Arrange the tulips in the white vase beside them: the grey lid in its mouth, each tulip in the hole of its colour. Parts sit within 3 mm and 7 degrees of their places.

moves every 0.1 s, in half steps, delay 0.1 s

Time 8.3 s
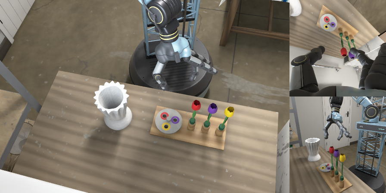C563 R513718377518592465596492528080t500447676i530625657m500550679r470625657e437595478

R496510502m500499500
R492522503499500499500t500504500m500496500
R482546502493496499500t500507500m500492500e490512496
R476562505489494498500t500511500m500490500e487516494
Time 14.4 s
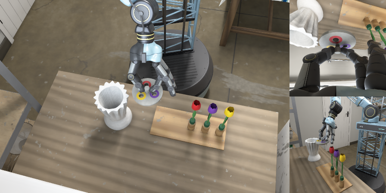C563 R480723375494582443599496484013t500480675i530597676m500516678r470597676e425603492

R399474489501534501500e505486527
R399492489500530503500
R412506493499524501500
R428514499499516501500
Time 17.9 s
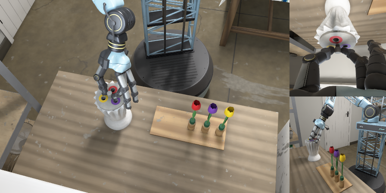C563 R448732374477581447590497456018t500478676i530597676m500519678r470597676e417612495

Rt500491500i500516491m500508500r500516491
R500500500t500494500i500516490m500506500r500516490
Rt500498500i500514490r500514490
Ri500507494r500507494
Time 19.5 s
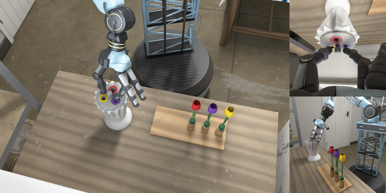C563 R449731375477581447590497456033t500471675i530625657m500527678r470625657e418610497

R554460533
R581460528e534458493
R600466518500502500500e534464472
R608474512501504499500e536470455
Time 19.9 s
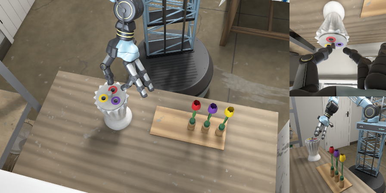C563 R461723381476581446589496455033t500471675i530625657m500527678r470625657e424602497

R611480512501504499500e538476440
R612488511501504499500e538480432
R612494511501504499500e542486422
R612502511501504499500e546492414
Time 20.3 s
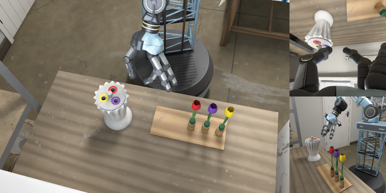C563 R483719384475581447588496452033t500471675i530625657m500527678r470625657e432598483

R612508511500504500500e547498407
R609512508500504500500e551504403
R605516507501506499500t500502500m500498500e554510400
R601520505t500504500m500496500e556514400
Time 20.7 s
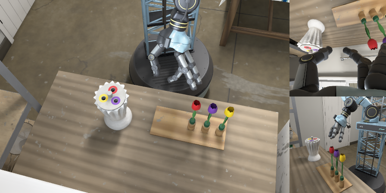C563 R506721385474581448586496449033t500471675i530625657m500527678r470625657e442599464

R598522503500504497500e561518401
R596524499500504497500t500504500m500496500e566524404
R593526496500504500500t500504500m500496500e569528406
R594528492500504500500m500496500e575532406
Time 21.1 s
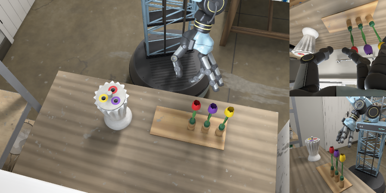C563 R525726385473581449584495446025t500475675i530625657m500523678r470625657e456603443

R596530487501504499500t500500501m500501500e578536409
R598532481500504497500t500504499i500498502m500493498r500498502e581542411
R599536477499504499500t500500501i500499500m500499500r500499500e584550414
R598540470500504500500t500502499m500497499e588554418
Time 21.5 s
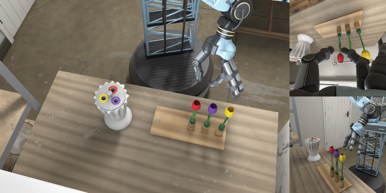C563 R545732382471582450582494443018t500477675i530624657m500519677r470624657e472611425

R596542463501504499500t500509497i500497503m500488496r500497503e584556425
R584546452500504497500t500501500i500502499m500501501r500502499e575558436
R570552442t500503499i500500501m500496499r500500501e564562445
R545552436499502499500t500497502i500501499m500507503r500501499e545558457
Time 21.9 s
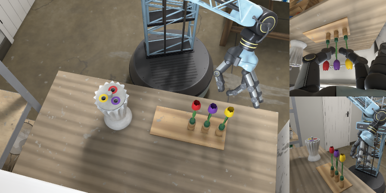C563 R563741374470582451580494441009t500481674i530624658m500513676r470624658e489623411

R518548435e523550469
R498538446e502538483
R487526461499500499500e491524492
R486514479
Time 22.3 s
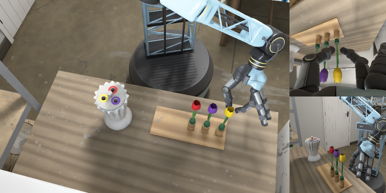C563 R567750362469582451580494440016t500479676i530624657m500518678r470624657e492632406

hold
hold
hold
hold
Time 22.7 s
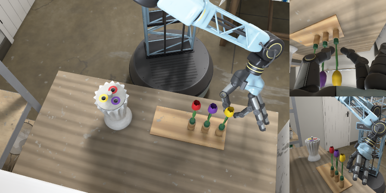C563 R566751360470582451579493440016t500479676i530625657m500519678r470625657e491632406

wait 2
R495504493
R490508488
R481516480
R473522473
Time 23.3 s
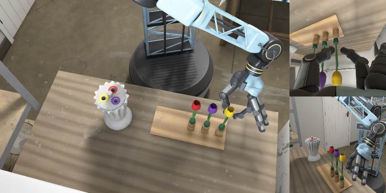C563 R564752359470582451579493440016t500479676i530625657m500519678r470625657e490633406

R473524470
R477520471t500502500m500498500e481518497
R484514480t500505500m500495500e486514498
R487510485e490510499
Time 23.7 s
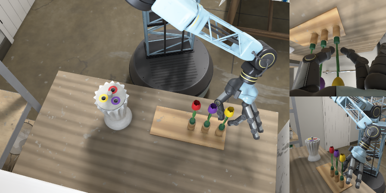C563 R560757353470582451579494440015t500479676i530625657m500518678r470625657e486636406

R493504493t500505500m500495500e494504500
Rt500505500m500495500
Rt500505500m500495500
Rt500505500m500495500
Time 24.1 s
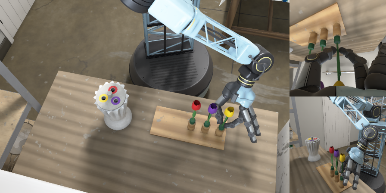C563 R558758352470582451579493440004t500485676i530625657m500512678r470625657e486636406

Rt500502499i500499501m500496498r500499501
Rt500504498i500495504m500492496r500495504
Ri500493506r500493506
Rt500506498i500493506m500491497r500493506
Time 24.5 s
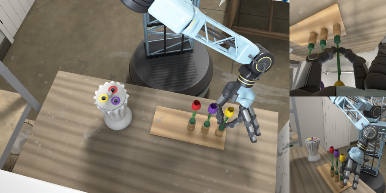C563 R558758352470582451579493440002t500486676i530622659m500511678r470622659e486636406

Ri500492506r500492506
Ri500492506r500492506
Ri500492506r500492506
Ri500492505r500492505
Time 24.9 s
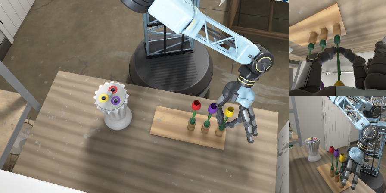C563 R558758352470582451579493440001t500486676i530613666m500511678r470613666e486636406

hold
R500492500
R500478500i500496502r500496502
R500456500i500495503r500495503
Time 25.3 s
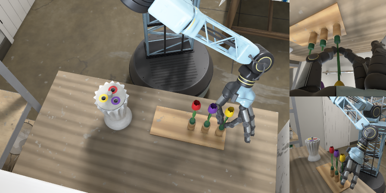C563 R558757352470582451579493440001t500486676i530606671m500511678r470606671e486635406

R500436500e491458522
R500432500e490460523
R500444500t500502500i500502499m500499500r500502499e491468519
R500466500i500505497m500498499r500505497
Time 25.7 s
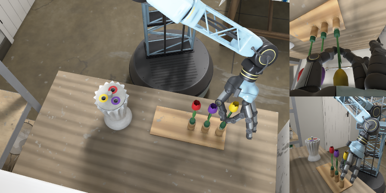C563 R558745352470582451580493440000t500489675i530601673m500506677r470601673e484627411

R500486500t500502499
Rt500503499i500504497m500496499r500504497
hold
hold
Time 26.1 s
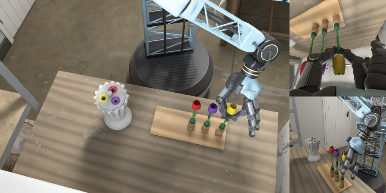C563 R558742352470582451579493440000t500490675i530606670m500507677r470606670e484626411

hold
R500510500t500504499i500499501m500494498r500499501
R500520500t500505498i500497502m500493497r500497502
R500532500i500496503m500493497r500496503
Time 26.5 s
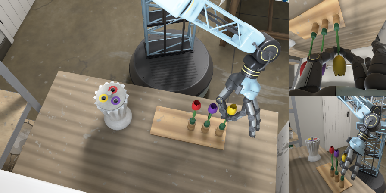C563 R558744352470582451579493440000t500490676i530606670m500506678r470606670e484627411

R500538500i500495503m500493497r500495503
R500542500m500494497e504530484
R500540500t500503499i500501499m500496498r500501499e501532484
R499538501i500504497r500504497e501530487
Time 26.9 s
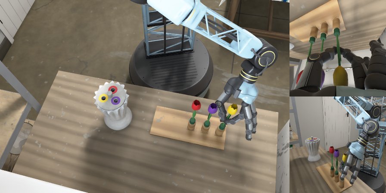C563 R558752351469582451579494440000t500490675i530602673m500507678r470602673e485632408

R501532501t500502499i500506497r500506497
R501524501t500499500i500508495m500500499r500508495
R501518501t500493500i500513491m500507500r500513491
Rt500489500i500515489m500512500r500515489
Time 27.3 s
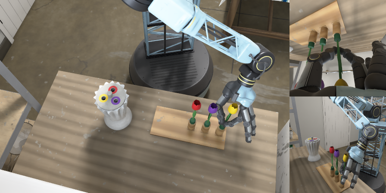C563 R558757351470582451579493440000t500489675i530611667m500508677r470611667e486636406

R500504500t500489500i500513490m500512501r500513490
Ri500508493r500508493
Rt500497500
Rm500501500
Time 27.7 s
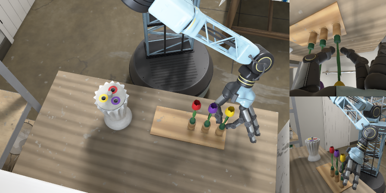C563 R558758352470582451579493440017t500479676i530623658m500519678r470623658e486636406

hold
hold
R501498501
R506494508
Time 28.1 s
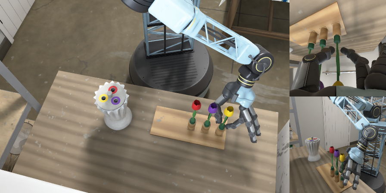C563 R558758352470582451579493440017t500479676i530624657m500519678r470624657e486636406

R512490516
R523482529
R529478537e516488501
R527478536e514490499
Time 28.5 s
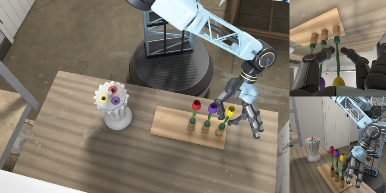C563 R562754357470582451580493440017t500479676i530624657m500519678r470624657e489634406

R518484528
R511490515
hold
hold
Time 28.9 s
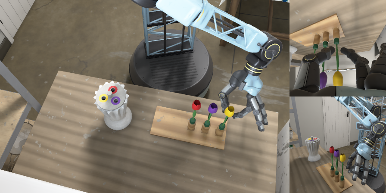C563 R565752360470582451580493440017t500479676i530624657m500519678r470624657e490632406

hold
hold
hold
hold
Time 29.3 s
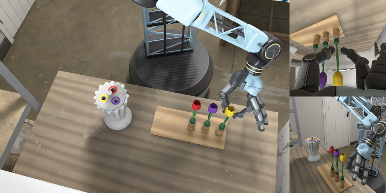C563 R565752360470582451579493440017t500479676i530624657m500519678r470624657e490632406

hold
hold
hold
hold
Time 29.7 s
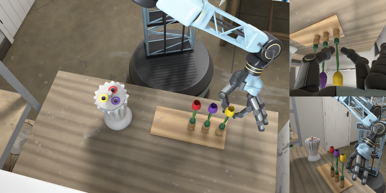C563 R565752360470582451579493440017t500479676i530624657m500519678r470624657e490632406

R496504496
R491508489
R484514480
R478520474
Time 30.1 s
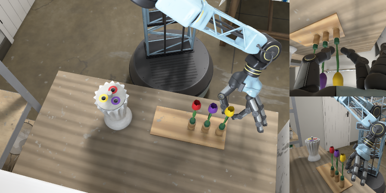C563 R563754358469582451579494440017t500479676i530624657m500519678r470624657e489633406

R478520474
R481516477t500501500m500499500e483518498
R485512481t500504500m500495500e487514499
R488508486e492508500
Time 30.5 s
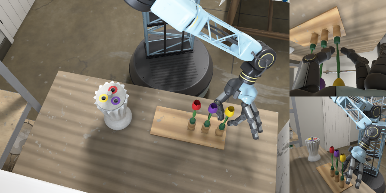C563 R559757353470582451579494440015t500480676i530624657m500518678r470624657e486636406

R495502493t500504500m500495500
Rt500504500m500495500
R500500500t500504500m500495500
Rt500504500m500495500
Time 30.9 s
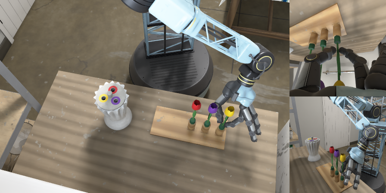C563 R559758352470582451579493440005t500484676i530624657m500512678r470624657e486636406

Rt500499500m500499500
Rt500502499i500498502m500495498r500498502
Rt500504498i500495504m500492496r500495504
Ri500493506m500493497r500493506
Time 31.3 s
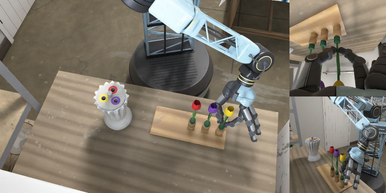C563 R559758352470582451579493440003t500484676i530623658m500511678r470623658e486636406

Rt500505498i500492506m500493497r500492506
R500500500i500492506r500492506
Ri500492506r500492506
Ri500492505r500492505
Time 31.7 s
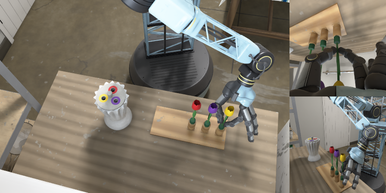C563 R559758352470582451579493440002t500485675i530614665m500510678r470614665e486636406

Ri500492505r500492505
R500492500i500492505r500492505
R500478500
R500456500i500495503r500495503
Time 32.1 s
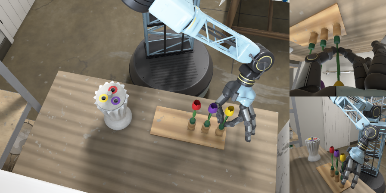C563 R559756352470582451580493440002t500485675i530605671m500510678r470605671e486635406

R501436501i500495503r500495503e490460520
R501432501e488460522
R499444501e491466519
R499466499
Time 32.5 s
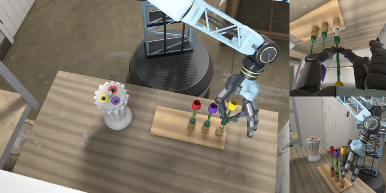C563 R559744353470582451580493440002t500485675i530600674m500510678r470600674e484627411

hold
hold
R500500500
R500498500
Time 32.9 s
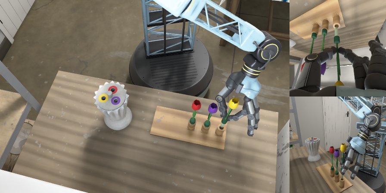C563 R559742352470582451579493440002t500485675i530600674m500510678r470600674e484626411

hold
hold
R503486500
R507472495
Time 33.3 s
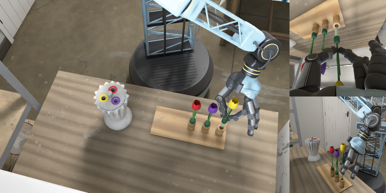C563 R559741352470582451579493440002t500485675i530600674m500510678r470600674e484625411

R518450484e508478510
R523436472e510476509
R509428457e501474514
R485426448e485472522
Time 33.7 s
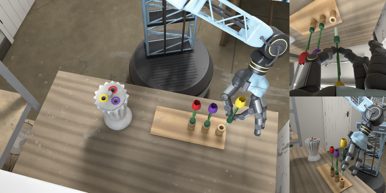C563 R562730347470582451580494440002t500485675i530600674m500510678r470600674e486620414

R449428446e463470531
R427432449e448468539
R409438457500498500500e437468545
R402444465e433472550
